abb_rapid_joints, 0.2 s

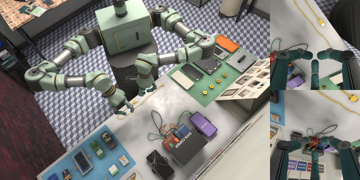R joints 112 48 -108 130 97 -68 -3, 471 -135 977, 39 31 -87, -34 92 17, 33, tips 0 -24 147, 21 12 147, -21 12 147. L joints 101 16 -92 119 124 -99 145, 388 -10 952, 10 -9 -99, -98 -20 -8, 12, tips 0 14 133, 12 -7 132, -12 -7 132. Torso joints 309. Base. Camera 871 -105 1873, -49 4 -87, 30 95 -12
T_ROB_R: MoveAbsJ [112.4,48.3,-107.7,129.8,97.1,-68.5,-2.6], vmax, fine, tool0;
T_ROB_R: g_MoveTo 32.7;
T_ROB_R: Set_thumb [0.0,-24.3,146.8];
T_ROB_R: Set_index [21.0,11.9,147.0];
T_ROB_R: Set_middle [-21.3,12.3,146.6];
T_ROB_L: MoveAbsJ [101.3,16.1,-91.6,119.4,123.5,-99.0,145.2], vmax, fine, tool0;
T_ROB_L: g_MoveTo 12.5;
T_ROB_L: Set_thumb [0.0,14.2,132.8];
T_ROB_L: Set_index [12.4,-7.2,132.5];
T_ROB_L: Set_middle [-12.3,-6.9,132.3];
Set_torso [308.5];
Set_base [0.0,0.0,0.0];

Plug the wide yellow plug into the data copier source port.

T_ROB_R: MoveAbsJ [110.9,52.3,-107.2,127.2,101.1,-64.8,-2.0], vmax, fine, tool0;
T_ROB_R: g_MoveTo 32.8;
T_ROB_R: Set_thumb [0.0,-23.9,146.8];
T_ROB_R: Set_index [21.2,11.9,147.0];
T_ROB_R: Set_middle [-21.8,12.8,146.4];
T_ROB_L: MoveAbsJ [98.5,11.8,-95.4,116.2,121.5,-96.9,154.5], vmax, fine, tool0;
T_ROB_L: g_MoveTo 13.1;
T_ROB_L: Set_thumb [0.0,14.3,132.9];
T_ROB_L: Set_index [13.2,-7.3,132.8];
T_ROB_L: Set_middle [-12.6,-7.0,132.5];
Set_base [0.1,0.0,0.0];
